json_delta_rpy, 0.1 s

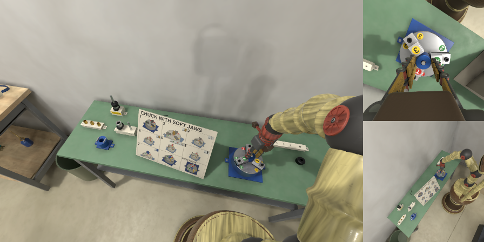R 478 -78 129, 0 0 -100, -51 86 0, 41. Base. Camera 49 206 922, 58 12 -81, 21 -98 0

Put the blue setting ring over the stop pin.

{"arm": {"position": {"x": 0.0, "y": 0.1, "z": -0.6}, "rotation": {"roll": 0.0, "pitch": 0.1, "yaw": 0.0}, "grip": 0.50}}
